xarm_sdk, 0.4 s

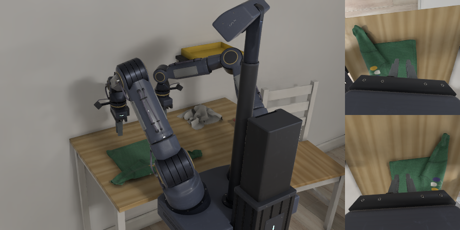R 529 -17 131, 0 0 -100, -100 0 0, 19. L 519 203 132, 0 1 -100, 99 -17 0, 19. Base. Camera -839 767 985, 75 -46 -47, -52 -86 2
right.set_servo_cartesian([529.3, -17.1, 130.9, 179.7, 0.0, -89.9])
right.set_gripper_position(145)
left.set_servo_cartesian([518.9, 203.1, 131.7, 180.0, -0.5, 80.1])
left.set_gripper_position(150)
base.move(0.0, 0.0, 0.0)

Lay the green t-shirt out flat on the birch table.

right.set_servo_cartesian([550.8, 8.2, 81.4, 179.7, 0.0, -89.4])
right.set_gripper_position(121)
left.set_servo_cartesian([544.4, 195.1, 82.2, 179.8, -0.1, 85.7])
left.set_gripper_position(127)
base.move(0.0, 0.1, 0.0)
